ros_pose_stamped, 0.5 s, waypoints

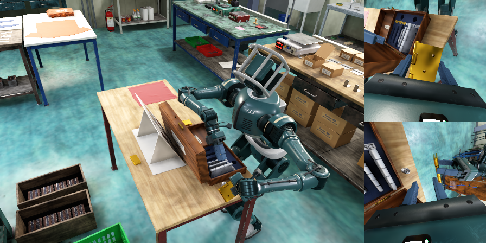R 380 210 185, -1 71 -71, 0 71 71, 38. L 380 346 133, -30 -61 -73, -21 79 -58, 67. Base. Camera 965 970 1066, -36 -73 -58, -90 43 2
right_pose: {position: {x: 0.3798, y: 0.2101, z: 0.1855}, orientation: {x: 0.001, y: -0.924, z: -0.382, w: 0.003}}
right_gripper: {position: 0.0378}
left_pose: {position: {x: 0.3802, y: 0.3465, z: 0.1327}, orientation: {x: 0.052, y: -0.929, z: 0.321, w: 0.178}}
left_gripper: {position: 0.0666}
base: {forward: 0.0000, left: 0.0000, turn_left: 0.000}

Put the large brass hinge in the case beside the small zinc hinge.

right_pose: {position: {x: 0.3793, y: 0.2096, z: 0.1854}, orientation: {x: 0.001, y: -0.924, z: -0.382, w: 0.002}}
left_pose: {position: {x: 0.3342, y: 0.2656, z: 0.1454}, orientation: {x: -0.062, y: -0.911, z: 0.377, w: 0.155}}
left_gripper: {position: 0.0567}
base: {forward: -0.0002, left: 0.0000, turn_left: 0.000}
